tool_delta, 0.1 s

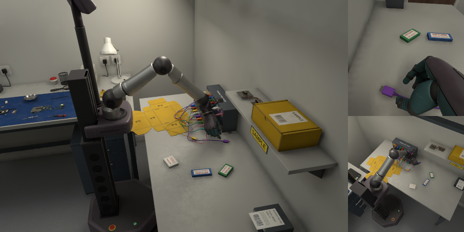R 240 919 1246, 50 86 -7, -22 5 -97, 16, tips 15 25 124, 15 68 125, 6 44 74, -10 41 66, -22 39 60. Base. Camera 1819, -2 53 85, 100 4 0

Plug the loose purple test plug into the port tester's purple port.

R501499502t500500500i500500500m500500500r500500500l500500500 B500500500
